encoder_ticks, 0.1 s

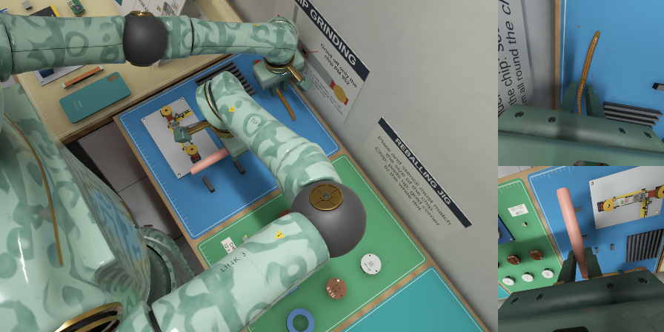R joints 93 2 -114 94 -120 79 73, 388 39 142, 7 0 -100, 0 100 0, 19. L joints 63 2 -59 24 72 -79 -53, 602 159 20, 10 -1 -100, -99 10 -10, 19. Torso joints 405. Base. Camera 189 -283 990, 23 29 -93, 84 -55 3
3107,2072,757,3123,684,2945,2878,19,2761,2074,1371,2326,2870,1148,1445,19,405,0,0,2048

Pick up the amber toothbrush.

3107,2072,757,3123,685,2945,2878,0,2761,2074,1371,2326,2870,1148,1446,19,405,0,0,2048
